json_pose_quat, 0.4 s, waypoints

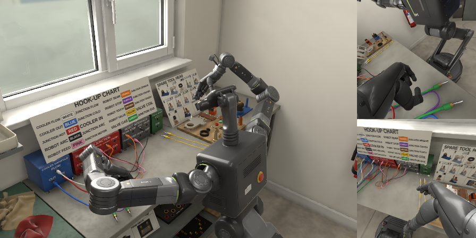R 396 -281 331, -27 55 -79, 94 -3 -34, 96, tips 15 -12 123, 21 106 124, 4 106 125, -13 107 122, -28 104 102. L 394 293 70, -21 7 -97, 31 95 0, 8, tips 17 -30 106, 18 -64 108, 7 -43 75, -10 -40 66, -21 -39 60. Base. Camera -432 937 974, 56 -68 -47, -77 -64 2
{"right": {"position": [0.396, -0.281, 0.331], "rotation": [0.314, -0.712, -0.622, -0.084], "gripper": 0.096, "thumb": [0.015, -0.012, 0.123], "index": [0.021, 0.106, 0.124], "middle": [0.004, 0.106, 0.125], "ring": [-0.013, 0.107, 0.122], "little": [-0.028, 0.104, 0.102]}, "left": {"position": [0.394, 0.293, 0.070], "rotation": [0.112, -0.156, -0.981, -0.019], "gripper": 0.008, "thumb": [0.017, -0.030, 0.106], "index": [0.018, -0.064, 0.108], "middle": [0.007, -0.043, 0.075], "ring": [-0.010, -0.040, 0.066], "little": [-0.021, -0.039, 0.060]}, "base": [0.000, 0.000, 0.000]}

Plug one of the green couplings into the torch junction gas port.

{"right": {"position": [0.396, -0.281, 0.332]}, "left": {"position": [0.381, 0.299, 0.048], "rotation": [0.113, -0.162, -0.980, -0.019], "index": [0.017, -0.063, 0.108], "middle": [0.007, -0.043, 0.074], "little": [-0.021, -0.039, 0.059]}}
